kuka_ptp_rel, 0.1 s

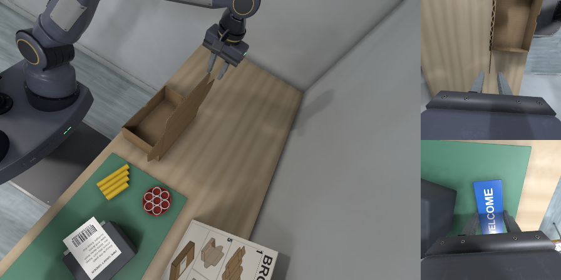R joints -6 40 -22 73 -6 65 -18, 559 -309 814, 0 0 -100, 16 -99 0, 54. L joints 3 34 -15 41 -9 101 -110, 540 395 1012, 0 -4 -100, -100 4 0, 29. Torso joints 366. Base. Camera 651 -56 1461, -2 47 -88, 84 48 24

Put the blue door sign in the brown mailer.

R: PTP_REL {A1 -0.80, A2 -1.22, A3 0.00, A4 -1.77, A5 -0.29, A6 3.14, A7 0.24}
R: GRIP(44.1)
L: PTP_REL {A1 -0.01, A2 0.03, A3 0.00, A4 -0.05, A5 0.00, A6 0.03, A7 0.01}
